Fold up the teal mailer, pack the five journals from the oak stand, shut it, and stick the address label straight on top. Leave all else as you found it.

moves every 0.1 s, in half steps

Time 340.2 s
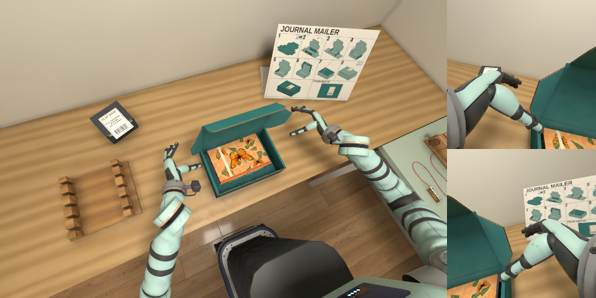C568 R576648337418555516515494599081t513489603i518589604m504589605e665653267 L484648303551555566576506436080t513511603i518411604m504410605e468657192

L488494496
hold
R502496499
hold
R500496503500494500500t500505501i500495501m500494500 L500496503500506503500t500495501i500506501m500506500
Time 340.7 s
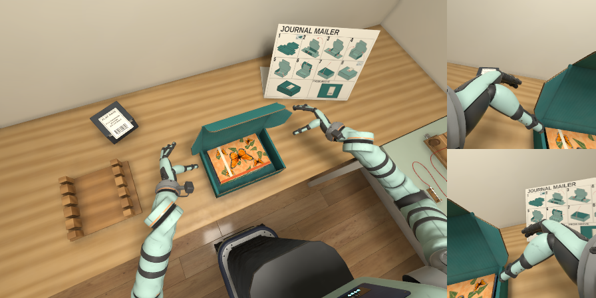C568 R578647338418556514512493599081t513489603i517589604m504589605e667651267 L482647302553555564574506433080t513511603i518411604m504410605e465655191

R494496509499484498500t500511501i500489501m500489500 L496494508498514504500t500489501i500511501m500512500
R493494515499476496500t500512501i500488501m500488500 L494494512495522503500t500488501i500511500m500512500
R492492520500470493500t500510500i500492500m500493500 L492494516493528505500t500489500i500507499m500511500
R492490523500468493500t500508501m500498500 L488490518495532506500t500495500i500501499m500505500
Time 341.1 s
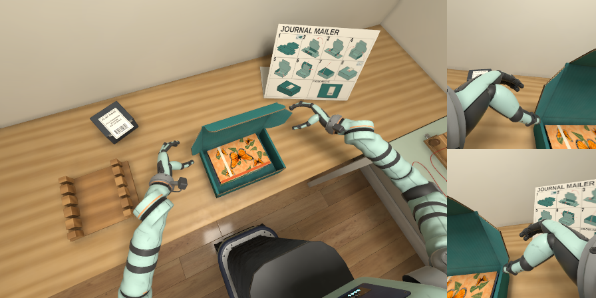C568 R576647341419559500495494600063t513502605i517577606m504578605e670642274 L481647305561559553562506422062t513498605i518424605m504423605e459647194

R493490525500468493500t500501500i500499500m500498500 L488490518496532505500t500499500m499500500
R495490523499468491500t500505500i500498500 L491490519496532505500t500493500i500505500m500502500
R492490523500466493500t500514499i500492500m500495500 L491490519495532506500t500498500i500502500m500502500
R487490519500466493500t500499500i501500500m500499500 L496490518495532506500t500496500i500503500m500502500
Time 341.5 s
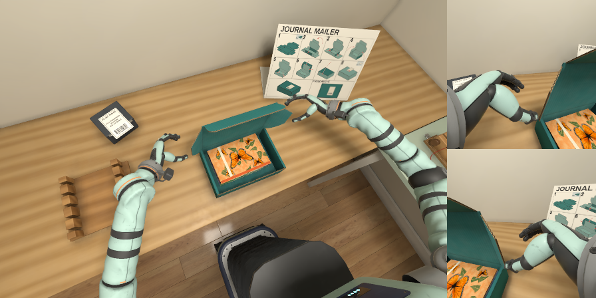C568 R574646346425563480470495595053t513509605i517573606m504575605e667633282 L479646309569564534541505409054t513493605i518427605m503426605e454638201

R482490513503468493500t500508500i500493500m500495500 L507490520496532505500t500501500i499500500m500501500
R479490508504468495500t500493500i500502500m500499500 L514490520499532506500i499500500
R475490506503466493500 L516490518499532506500i500499500
R473490504503466493500 L516490518497532507500i501500500
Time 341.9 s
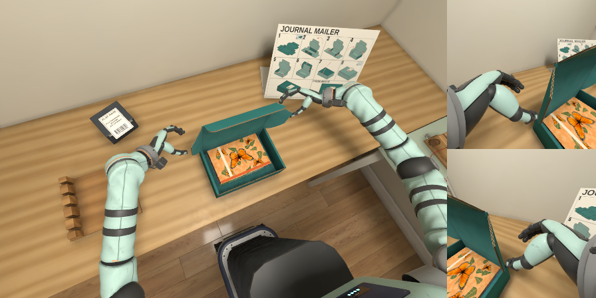C568 R570645348436567462446496584051t513508605i517572606m504573605e656630289 L481645313573567515517504401054t513494605i517427605m503427605e457634212

R473490504501468494500 L518492519497530507500
R472492505503468493500t500499500 L518492519497530507500
R472490505504468495500 L517490520499532506500
R476490497504472495500 L521490512499528506500
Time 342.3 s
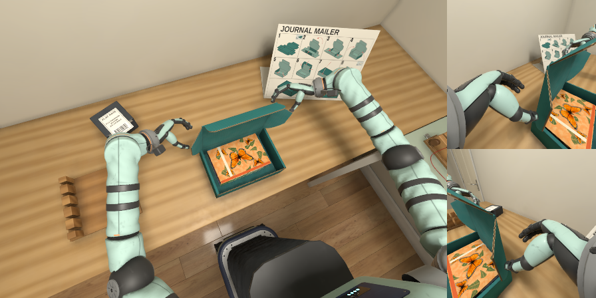C568 R564643349450570449426497568055t513505605i517573606m504573605e642625295 L485643318571570496492503400054t513494605i518427605m503427605e462629225

R480494482502480496500 L529494499498518504500
R486494470503490498500 L531494488502510503500
R493494463506496501500 L528494478505504504500
R497496461507500503500 L527496473507500503500
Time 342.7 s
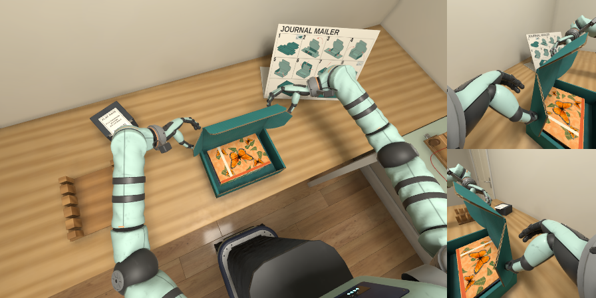C568 R561643344456572446420496560055t512505605i517573606m504573605e640626295 L490643316568572490482504402054t512494604i518427605m503427605e463629226

R494498460508500504500 L530498476508498501500t500501500
R491500463510500503500 L530500481510500503500t501501500
R489500464510500503500 L530502484510500503500
R486502466509500506500t502501500 L531500485510500503500
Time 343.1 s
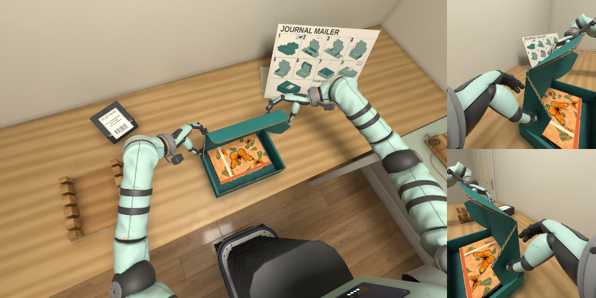C568 R559644337455575452420490559055t511505605i517573606m504573605e646630292 L497644312566575496482510402056t511495604i518427605m503427605e461633221

R481502467509500506500t503501500 L534500488510500503500t502499500
R487504468515500507500 L532504482515500504500t503499500
R501508463524500510500t504501500 L524508471525500507500
R511512460530500511500t504501500 L516512464530500511500t504498501
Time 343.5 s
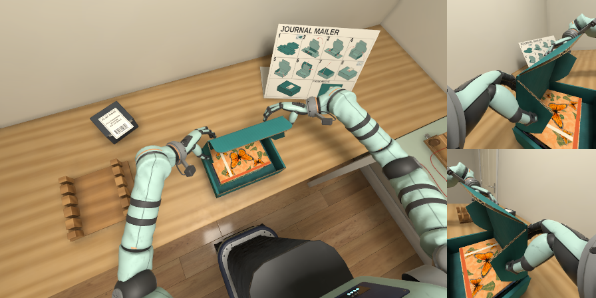C568 R556645330450578461421478557055t511505604i517573606m504573605e651636288 L503645309563578505482522404056t511495604i518427605m503427605e461639215

R514514461531500512500t504501500 L515514462534500513500
R513518464532500514500 L515518462534500513500
R513522466534500513500t504500500 L514522465533500511500t504499500
R514524468534500513500 L511524467533500511500
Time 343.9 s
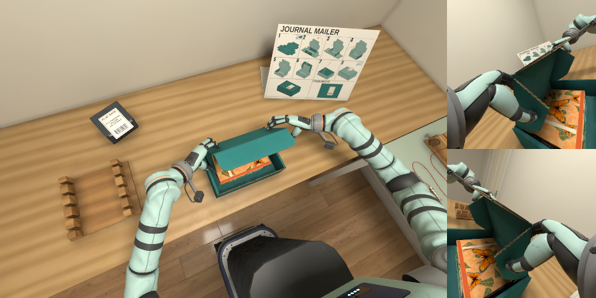C568 R559650323443580482424457549055t513506604i517573606m504573605e658645279 L505650302555580525478543412055t512494605i518427605m503427605e463649203

R514524468532500514500 L510526469533500511500
R513524474528500512500 L506524471530500511500t503500500
R512520479524500510500 L503520476526500509500i499500500
R509514489516500506500 L501514484516500506500
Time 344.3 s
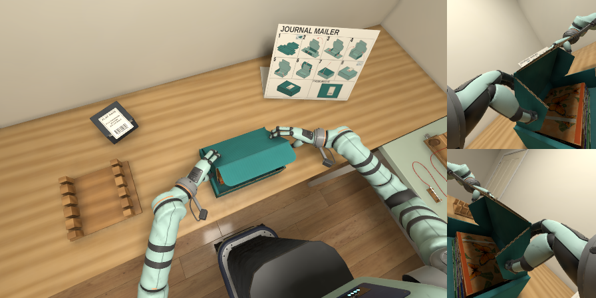C568 R562655319435576499429440537056t513505604i517574605m504573605e662655267 L506655297548576543474560424055t513494605i518426605m503427605e469658192

L503504493507500503500t502501500i499501500
R500500497i501498499 L502500499
hold
Ri501497500
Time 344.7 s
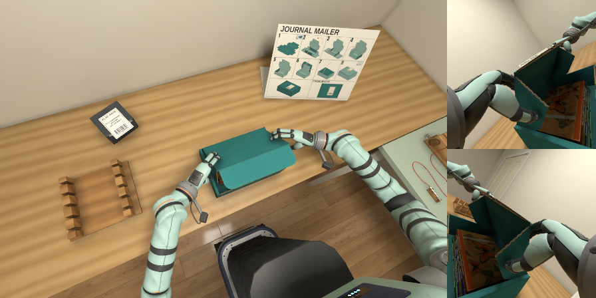C568 R563656318435576501429439536056t514505604i518574605m504573605e662656266 L506656296547576546473561426055t514495604i517426605m503427605e470659191

R505490504t501498500i500500501m500503500
R512478514t501497501 Lt499500500i501500500
R512456524499508496500i499501500 Li501501500
R509428530498520487500t499499500i499501500
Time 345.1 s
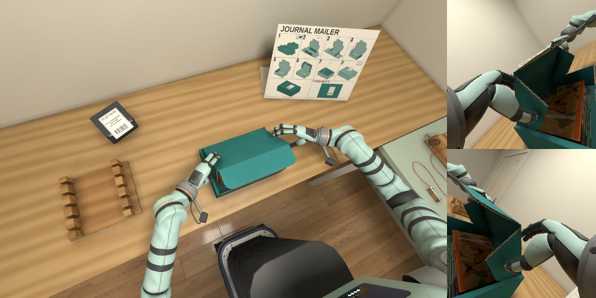C568 R564651321436577502429440538060t515503605i518574606m504575605e663653269 L506656296547576546473561426056t514495604i518426605m503427605e470659191

R495416521497526482500t498500500
R475424496496528481500i500501500
R458434476498530480500e456472548
R448442465499530481500 Lt499500500
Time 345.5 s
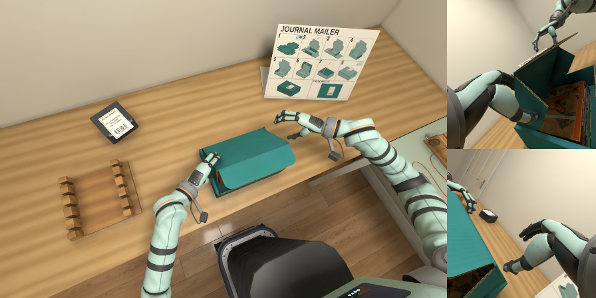C568 R560636322450586513431452554060t513503605i518575605m504576605e659642280 L506656296547576546473561426056t513495604i518426605m503427605e470659191

R442454456497532482500
R437468449496532481500 Li500502500
R431480444498530480500
R424494438498530480500
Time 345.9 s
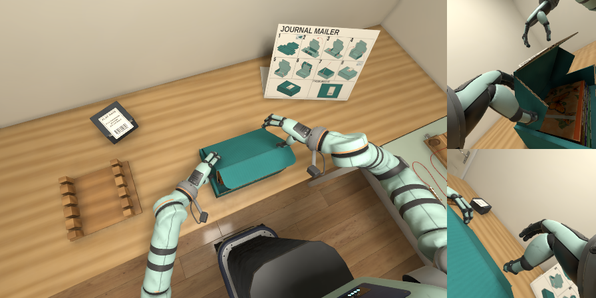C568 R546629312467592521439462570060t513503605i518575605m504576605e639636291 L506656296547576546473561426056t513495604i518426605m503427605e470659191

R424508434498528480500
R427518432497526482500
R443524440499520488500
R468530454 Li500502501
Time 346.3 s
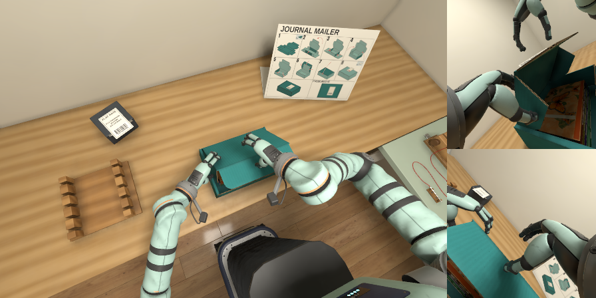C568 R531633298483596524450470581060t513503605i518575605m504576605e612635290 L506656296547576546473561426056t513495604i518426605m503427605e470659191

R488526472500502497500 Li500503501
R499510488
hold
hold
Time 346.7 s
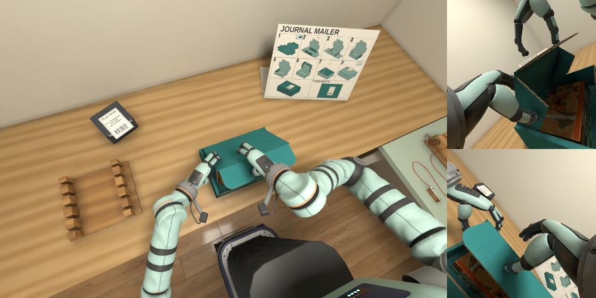C568 R529637295485596525450471581060t513503605i518575605m504576605e609637288 L506656296547576546473561426055t513495604i518427606m503427605e470659191

Li500503500
R504498499t500500499
R505500497t500504500i500495500m500494500 L494496502497500500500t500506500i500495500m500494500
R507500495t500509500i500490500m500490500 L479492508492498499500t500512500i501488500m500488500
R505502494t500504500i500498500m500498500 L472496515484496499500t500515499i500484498m500485500
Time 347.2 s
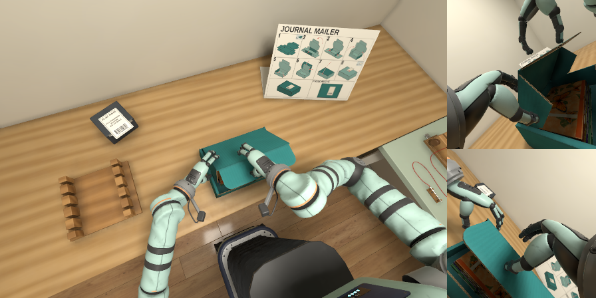C568 R529637294485596525450471581053t513506605i518571605m504571605e609638288 L504655297547577544474559424066t513500605i518421606m503421606e468658192

R505502494t500514499i500493499m500497499 L473508521476496497500e484476533
R505500494t502524496i500486498m500493499 L475514527470494496500
R505498494t502530493i499480497m500488498 L476514529468492496500
R505498494i500484497m500489498 L478516528466492497500
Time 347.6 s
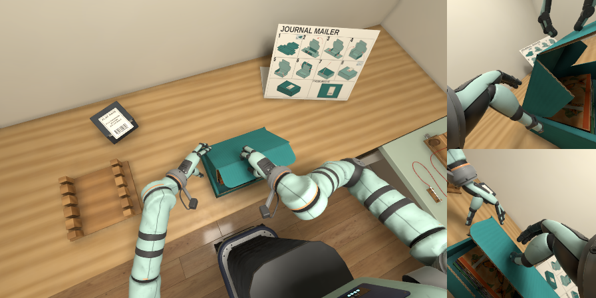C568 R530638293485596525450471581019t514528602i517557604m504563604e610639287 L498659302549583528479543412080t512510603i518413605m503411605e464652200

R505498494t499483503i500509502m500502501 L480518527466494497500
Rt498473506 L485526528468494496500
R503498498t498471505i500513502 L495538528469492498500
R504504499t499480501 L504546529469492498500
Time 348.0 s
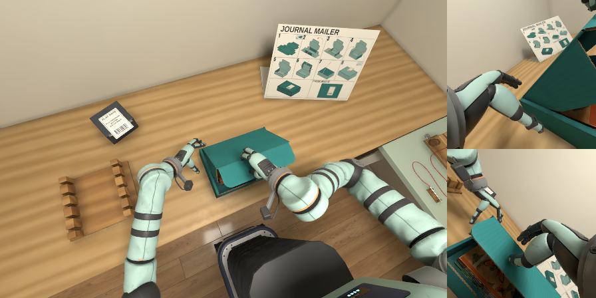C568 R530638293485596525450471581037t513515605i517564606m504565605e609639287 L494666308551586509485519403080t512510603i518413605m503411605e463645210

R504510499 L509550530469492498500
R503516500t500493499 L515546521474494499500
R501518502501500502500t500497499 L523536505484496499500
R500520503504500502500t500500499 L524522495
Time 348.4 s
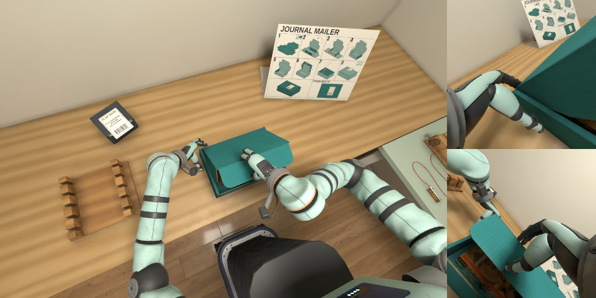C568 R530642293484596525450471581050t513503604i517565605m504565605e611640287 L497677312553584495489500401080t512510603i518413605m503411605e468644218

R499520506504500502500t500508500i500495499m500498499
R500522507504500502500t500510501
R502522506505500504500
R501522504506500505500t500509500i500497500m500498500 Li501500500
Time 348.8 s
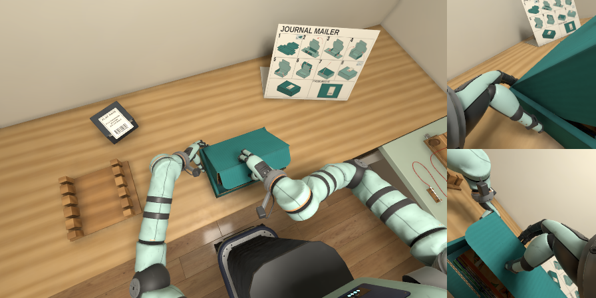C568 R530646294483594528451467580044t513506605i517562604m504563604e614641287 L498678312553585495490500401080t512510603i517411604m503411605e468645218

R501524504508500504500
R501528504509500506500
R501528504510500507500
R503532498516500508500
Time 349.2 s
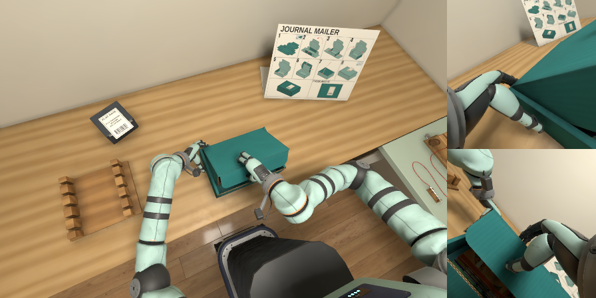C568 R530652295479592534452460578043t513506604i517562605m504562604e618643287 L498678312553585495490500401080t513510603i517411604m503411605e468645218

R507538490521500512500 Li501500500
R510542483526500516500e527514493
R510546483529500516500
R508542487525500514500
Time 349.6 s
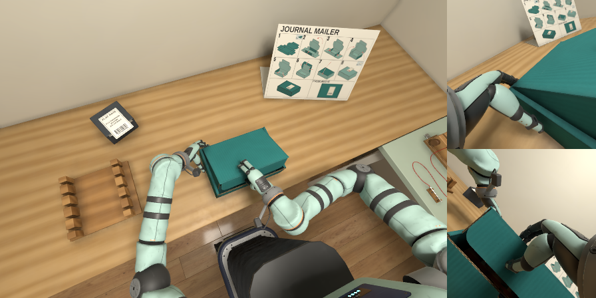C568 R531660292469581550458441569043t513507604i518562605m504562605e623646284 L498678312553585495490500401080t513511603i517411604m503411605e468645218

R506534491521498512500 Li501500500
R505524494514498510500t501507500i500497500
hold
Li501500500
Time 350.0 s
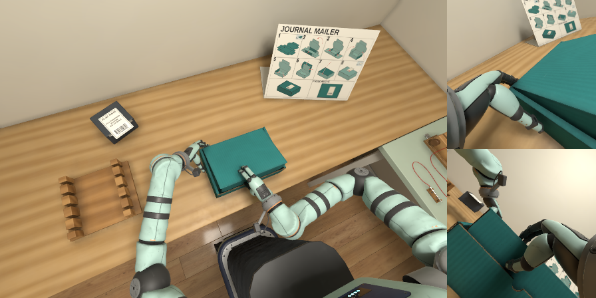C568 R532665291464573558461432562043t513507604i518562605m504562605e625649283 L498678312553585495490500401080t513511603i518411604m503411605e468645218

hold
hold
R499502498491502494500t500503500i500498500
R498504494479502488500t500501500i500499500e490502500
R499504491471500484500t500499500i500501500m500501500
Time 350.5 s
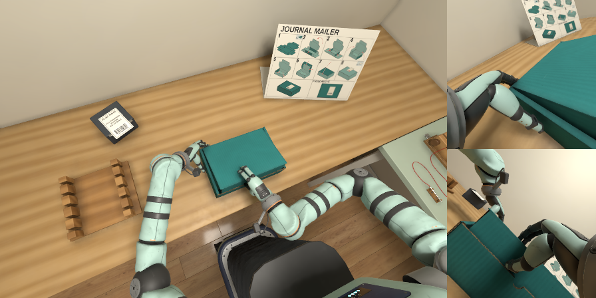C568 R531666290468579552459439567043t513507604i518563605m504563605e624649282 L498678312553585495490500401080t513511603i518411604m503411605e468645218

R501504492470500482500t500497500i500502500m500502500 L500494497
R503504490470500482500t500496500i500503500m500503500 L483478497
R503504490470500482500t500496500i500503500m500503500e486500498 L464460494i501500500
R504504492469500480500i500504500m500503500e486498500 L445442488504498502500i500499500
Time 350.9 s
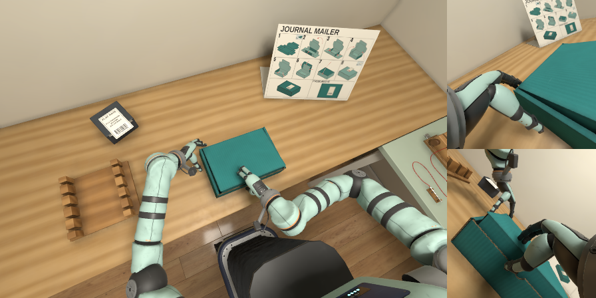C568 R532668288480592532452462579050t513504604i518566605m504567605e621650281 L494674311553585495490500401080t513511603i519412605m503411605e466643218

R504506495469500480500t500499500m500502500e483500497 L434434483508496504500
R500508497470500482500t500501500i500502500 L449446473514490510500
R502508499470500482500 L469460463522482514500i499499500
R502510499472500485500 L480468458525480514500
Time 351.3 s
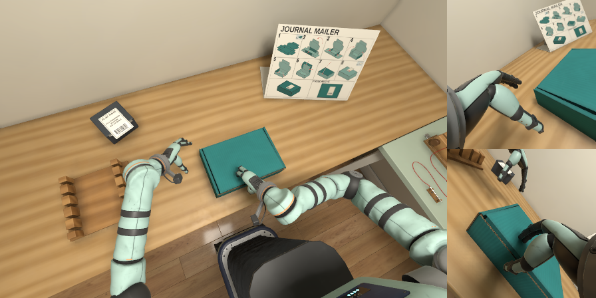C568 R533670287494599510448489585054t513503604i518570605m504570605e617651280 L482663306546588509498511401080t513511603i518411604m503411605e458640207

R502510499480500489500t500501500i500499500m501499500 L484472457525480514500
R502506499491500494500m501498500 L485474459525480514500e495522430
Ri500498500 L485474459526480516500
L485474459526480516500
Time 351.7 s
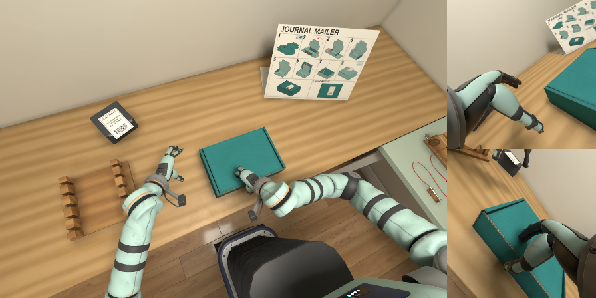C568 R533672286500600501448499585053t513504604i518570605m505569605e615651280 L478657298532589533511531405080t513511603i518412605m503411605e456644191

Ri500497500m500499500 L487476460526482513500
L487476460526482513500
Ri501496500m499499500 L485476459526480516500
L485476459526480516500
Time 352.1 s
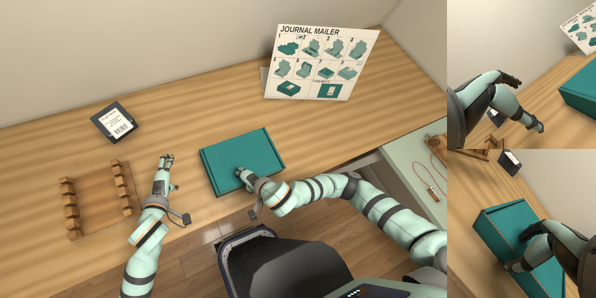C568 R533672286499600501448499585052t513504604i518570605m504568605e615651280 L474652289516583553519550416080t513511603i518412605m503411605e460651177

L485476462526480516500
Ri500496500 L485478462526478516500
L485478462525478514500
Ri500496500m500501500 L487482468521482512500
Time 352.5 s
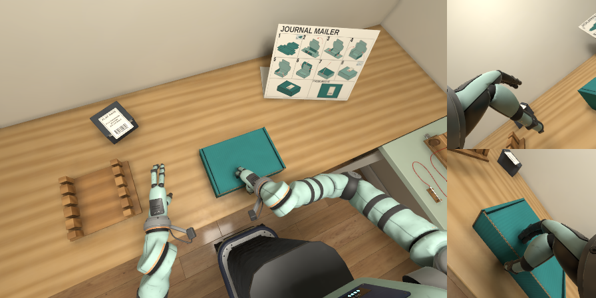C568 R533672286499600501448499585052t513504604i518569605m504568605e615651280 L469647281497572570524568431080t513511603i518412605m503411605e472660167

L490486475517486510500
L495492486510492507500
hold
hold
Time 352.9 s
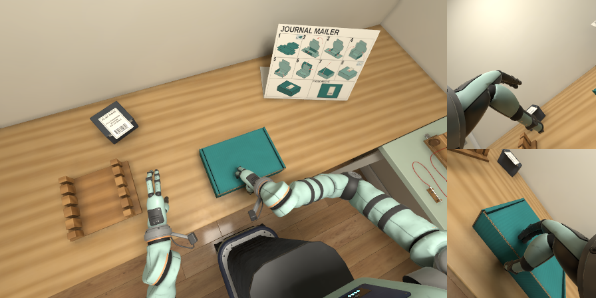C568 R533672286499600501448499585052t513504604i518569605m504568605e615651280 L467645278489566575525575438080t513511603i518412605m503411605e478664164

Ri499496500
hold
L504496499
L506496501
L506496501
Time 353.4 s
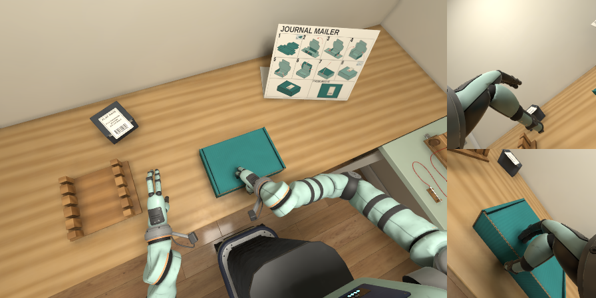C568 R532672286499600501447499585051t513504604i518568605m504569605e615651280 L468645278489566575525575438080t513511603i518412605m503411605e478664164

hold
hold
R506474501500498500500t500504500i500495500m500498501 L501496502498494501500t500493501i500503501m500502500
R512448506500494500500t500509500m500496500 L501496504496486501500t500487502i500509501m500508500
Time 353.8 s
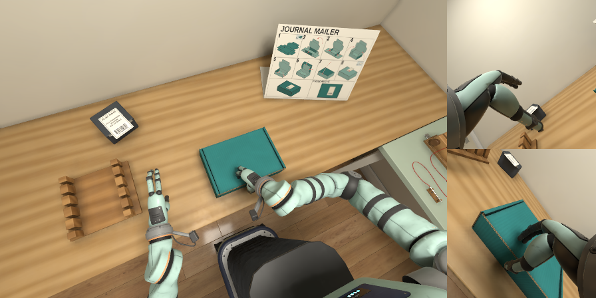C568 R533668287499600501446499584048t513506604i517564605m504568605e615650280 L467645279486566574527574438080t513507604i517414605m503412605e479665165

R529438521501484502500t500513500i500495500m500495500 L500496507492480503500t500485501i500512501m500512500
R547444535502474503500m500495500 L500496510491476504500t500488500m500512500
R559460542502468503500t500504500m500495500 L499494513491474504500t500490500m500512500
R564476545501464502500t500499500m499500500 L498494511492474503500t500489500i500505499m500512500
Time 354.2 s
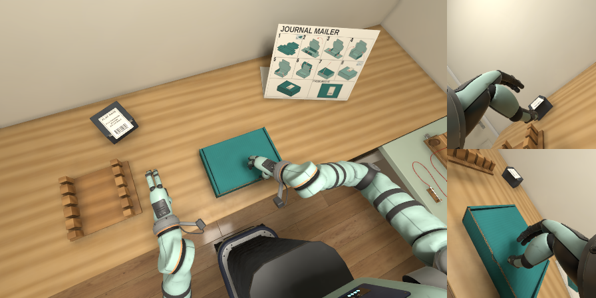C568 R543658295497600502430497571032t513516604i517561605m504562605e626645286 L466645281472570565536571439053t513492605i517425606m503427605e487671175

R564484545501464502500t500505499i500496499m500499499 L496498512491474504500t500487500i500508499m500512500
R562486546500464503500t500501500i501500500m500499500 L493500517492474506500t500495500i500509500m500512500
R562486546500464503500t500504500i500498500 L484506526499474508500t500496500i500510500m500505500
R562484546501464502500t500508499i500496500m500496500 L477512536503476510500t500497500i500505500m500505500
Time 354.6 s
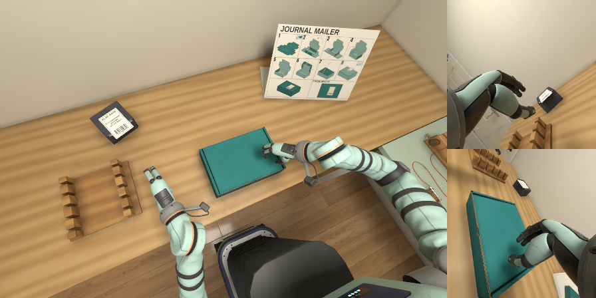C568 R557655306495600501413495549029t513519604i518559605m503561605e646641287 L463646286457571556544571445033t513483605i517436606m503439606e496674187

R561484545501464502500t500500501i500501500m500499500 L472518547509478513500i500506500
R561486545501464502500t500498500 L465522554513482515500t500498499i500503499e508498536
R561486545502464503500 L462526557516486516500t501491498i500508499m500504499e485490530
R561484545502464503500t500498500m500501500 L460528558517488517500t500498500i500502500m500501500e482488533
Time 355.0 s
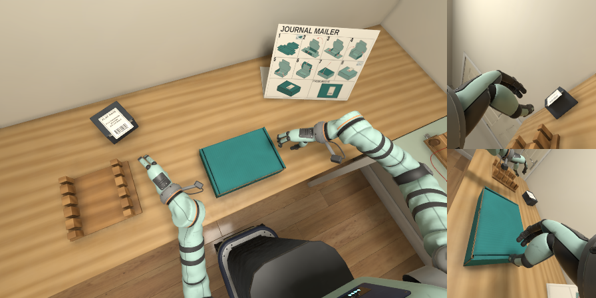C568 R570652316492600500403492523029t513519604i518560605m503560605e658636285 L454652298442560556543580458022t513478604i517443605m503442605e497674195

R561484545501464502500 L460528558518488519500t500494499i500504499m500502499e494488543
R558486544501466502500 L462528557517488517500t500503501i500498500m500499500e493484549
R551486537501470502500 L469524549515490514500e489480547
R539490527503478500500 L477518536513494511500e491482539
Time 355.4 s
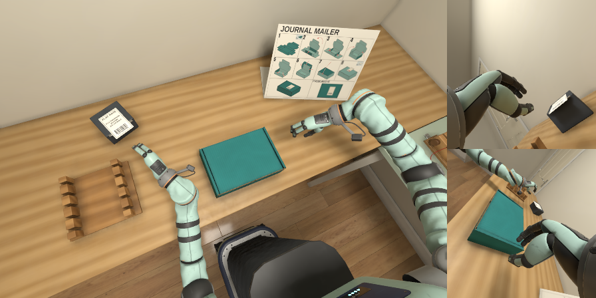C568 R582650326490600499400490499030t513518604i518560605m503560605e662632285 L446657310431546556535589471024t513479604i517442605m503442605e496670205

R519494513503488500500 L486508518506498505500t500502500e495490523
R506496501
hold
hold
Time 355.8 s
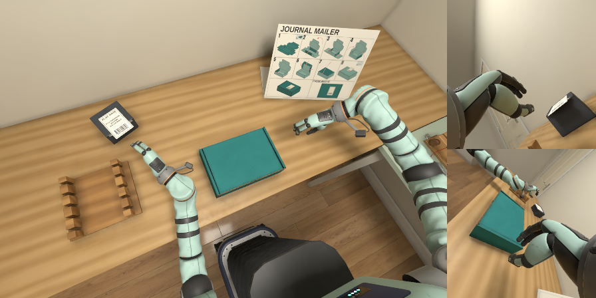C568 R584650327490600500401490495030t513518604i518560605m503560605e663632285 L445658312430544557534590473025t513480604i517441605m503442605e495669207

hold
hold
L498498497
L495498496
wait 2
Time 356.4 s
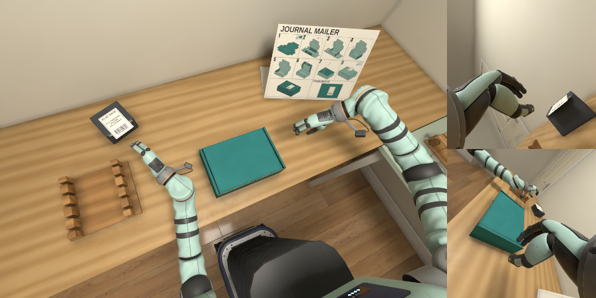C568 R584650327490600500401490496030t513518604i518560605m503560605e663632285 L444658312430544557534590473025t513480604i517441605m503442605e495669207

hold
L500496497e483494500
Le447480494
Le420466495
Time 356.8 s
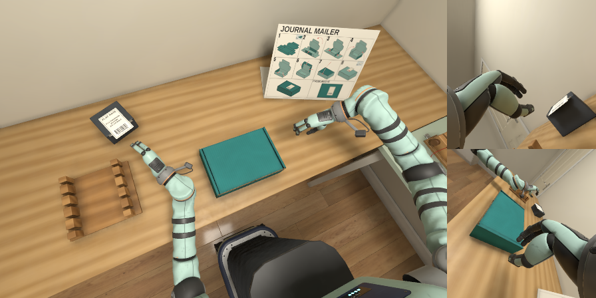C568 R584650327490600500401490496030t513518604i518560605m503560605e663632285 L445658312430544557534590473026t513480604i517441605m503442605e489667206

L499498498e417456500
Le421448507
Le428442512
Le436436516
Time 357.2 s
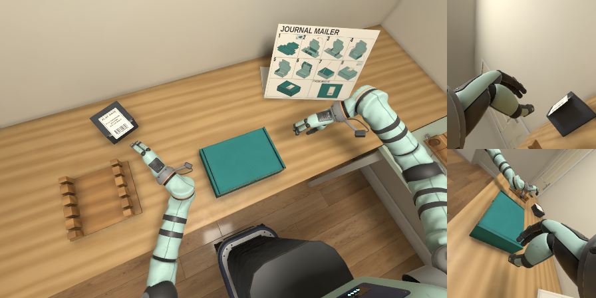C568 R584650327490600500401490496030t513518604i518560605m503560605e663632285 L444658312430543557534590473026t513480604i517441605m503442605e472656206

Le445432522
Le453430526
Le462430532
Le470434534
